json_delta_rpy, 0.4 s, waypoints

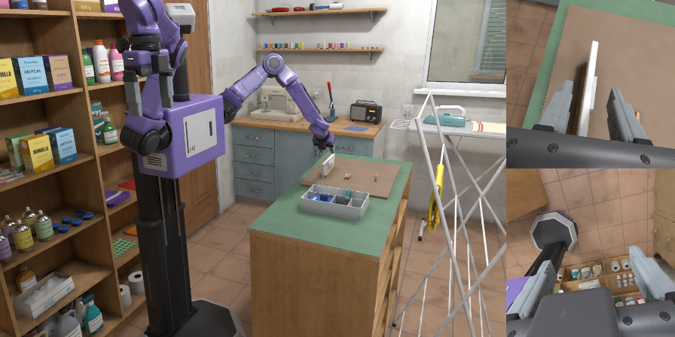R 340 -467 534, 0 0 -100, 0 -100 0, 94. L 417 628 140, -1 71 -71, 100 2 0, 44. Base. Camera 956 -1131 690, -45 83 -33, 88 47 -2

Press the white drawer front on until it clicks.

{"right": {"position": {"x": 0.1, "y": 0.1, "z": 0.0}}, "left": {"position": {"x": -0.8, "y": 44.3, "z": -49.3}, "rotation": {"roll": -0.3, "pitch": 0.6, "yaw": 0.0}}}
